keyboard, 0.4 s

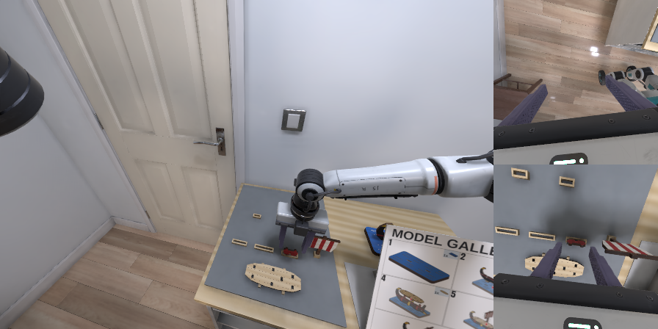R 147 515 289, 0 100 0, 97 0 -24, 60. L -527 223 114, 0 100 0, 99 0 11, 128. Base. Camera 592, 0 57 82, 100 0 0

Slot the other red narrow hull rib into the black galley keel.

R> d1 f31
